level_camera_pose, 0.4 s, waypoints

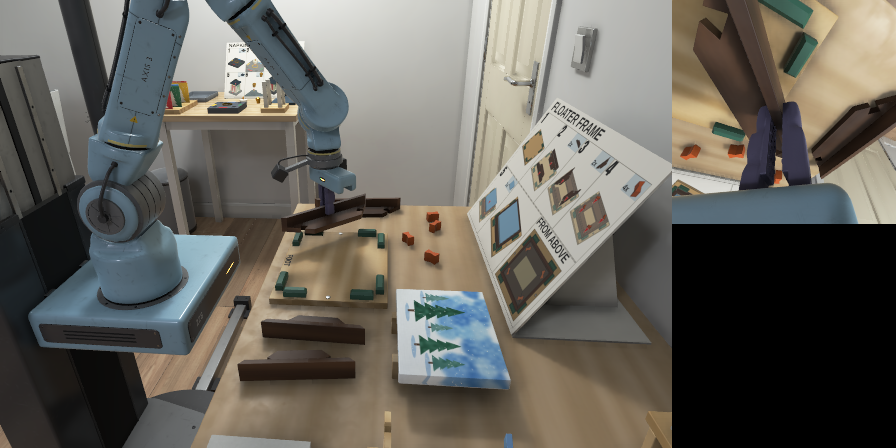R -29 371 836, 0 100 0, -56 0 83, 7. Camera 1249, -1 44 90, 100 3 0
R493593459500600500444500583007

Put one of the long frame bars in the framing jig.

R483594441500600499407500536000
